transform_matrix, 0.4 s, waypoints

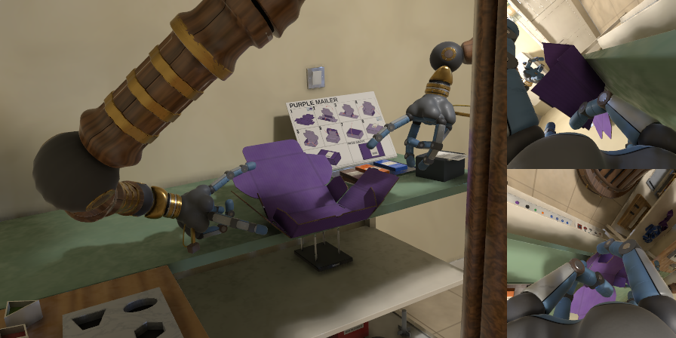R 467 -266 992, -2 36 -93, 27 90 34, 86, tips 0 34 122, 27 0 179, 0 140 161, -27 0 179. L 598 195 896, -3 -92 -40, -12 40 -91, 87, tips 0 -34 120, 139 0 161, 0 -140 160, -140 0 161. Base. Camera -370 563 1299, 89 -38 -25, -41 -91 -9
right matrix: -0.961 0.275 -0.020 0.467 0.249 0.899 0.360 -0.266 0.117 0.341 -0.933 0.992; gripper: 0.086; thumb: 0.000 0.034 0.122; index: 0.027 0.000 0.179; middle: 0.000 0.140 0.161; ring: -0.027 0.000 0.179
left matrix: -0.993 -0.118 -0.028 0.598 -0.021 0.396 -0.918 0.195 0.119 -0.911 -0.396 0.896; gripper: 0.087; thumb: 0.000 -0.034 0.120; index: 0.139 0.000 0.161; middle: 0.000 -0.140 0.160; ring: -0.140 0.000 0.161
base: 0.000 0.000 0.000

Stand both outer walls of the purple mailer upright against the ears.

right matrix: -0.976 0.218 -0.021 0.470 0.194 0.904 0.382 -0.276 0.103 0.368 -0.924 0.992; middle: 0.000 0.140 0.160
left matrix: -0.993 -0.118 -0.028 0.598 -0.021 0.396 -0.918 0.195 0.119 -0.911 -0.395 0.896; thumb: 0.000 -0.034 0.121; index: 0.140 0.000 0.161; middle: 0.001 -0.140 0.161
